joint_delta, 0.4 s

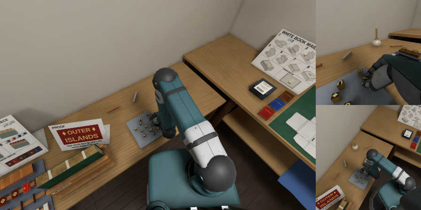R joints -22 75 125 -75 59, 456 202 37, 25 66 -71, 93 -36 0, 3, tips 14 34 125, 15 62 126, 6 43 72. Torso joints 785. Base. Head -2 58. Camera 9 171 923, 53 -2 -85, -3 -100 0

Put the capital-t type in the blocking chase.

R498461523519398509t501494500i500504499m500500501
